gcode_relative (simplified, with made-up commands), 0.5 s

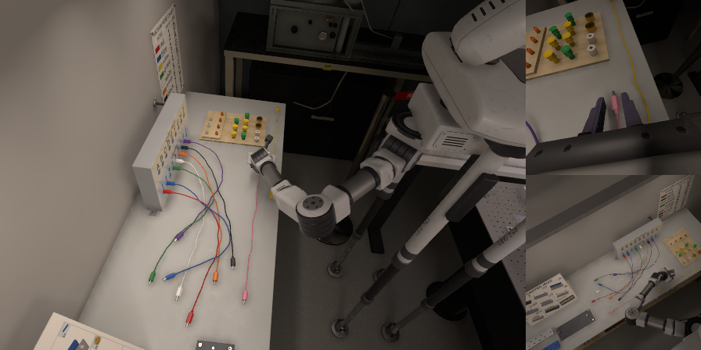R 656 -208 842, 1 -70 -71, -100 -1 0, 29. Base. Camera 646 717 1760, 0 -67 -74, -99 -9 9

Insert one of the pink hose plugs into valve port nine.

G91 G1 X-0.2 Y0.7 Z-22.4 A0.0 B0.0 C-0.5 S28.5
